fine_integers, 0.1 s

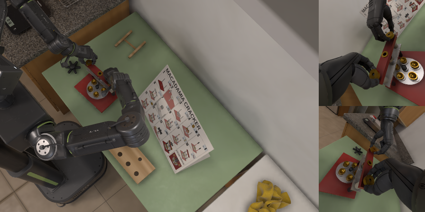R 432 -63 168, 0 0 -100, 20 98 0, 22, tips 13 20 105, 20 54 106, 4 54 105, -9 36 47, -18 35 43. L 418 79 169, 0 0 -100, -85 52 0, 22, tips 12 -21 104, 19 -56 105, 5 -55 105, -9 -36 47, -18 -35 42. Base. Camera 155 -612 1550, 25 21 -94, 74 -67 4
43187,-6304,16829,3147,31236,24,2163,1262,1982,10465,2036,5448,10550,431,5363,10537,-869,3606,4704,-1847,3547,4262,41841,7896,16899,15375,-27354,5,2191,1166,-2117,10434,1916,-5596,10502,477,-5541,10516,-882,-3612,4711,-1840,-3549,4243,0,0,0

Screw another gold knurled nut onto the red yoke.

43261,-6346,16852,5184,30818,-49,713,1458,3279,10115,1875,4516,10276,531,4910,10386,-879,3616,4654,-1797,3500,4263,41757,7897,16844,12686,-28690,-1,679,1367,-3456,10107,1895,-4760,10309,488,-4931,10295,-900,-3633,4709,-1794,-3503,4272,5,3,5
